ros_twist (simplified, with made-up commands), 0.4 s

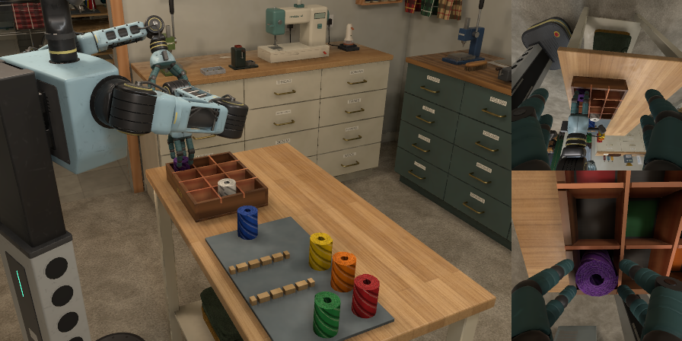R 410 43 88, 0 0 -100, -39 -92 0, 53, tips 19 -35 132, 19 34 131, -19 35 131, -19 -34 131. L 533 236 250, -14 -46 -88, 95 -30 0, 112, tips 19 66 131, 19 -66 131, -19 -66 131, -19 66 131. Base. Camera -504 -1116 748, 66 61 -44, 67 -74 0

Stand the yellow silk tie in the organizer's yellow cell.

right_twist: {linear: {x: -0.026, y: -0.212, z: 0.077}, angular: {x: 0.00, y: 0.00, z: 0.00}}
right_gripper: {position: 0.053}
right_thumb: {thumb_x: 0.000, thumb_y: 0.000, thumb_z: 0.000}
right_index: {index_x: 0.000, index_y: 0.000, index_z: 0.000}
right_middle: {middle_x: 0.000, middle_y: 0.000, middle_z: 0.000}
right_ring: {ring_x: 0.000, ring_y: 0.000, ring_z: 0.000}
left_twist: {linear: {x: 0.000, y: 0.000, z: 0.000}, angular: {x: 0.00, y: 0.00, z: 0.00}}
left_gripper: {position: 0.112}
left_thumb: {thumb_x: 0.000, thumb_y: 0.000, thumb_z: 0.000}
left_index: {index_x: 0.000, index_y: 0.000, index_z: 0.000}
left_middle: {middle_x: 0.000, middle_y: 0.000, middle_z: 0.000}
left_ring: {ring_x: 0.000, ring_y: 0.000, ring_z: 0.000}
cmd_vel: {linear: {x: 0.000, y: 0.000}, angular: {z: 0.000}}
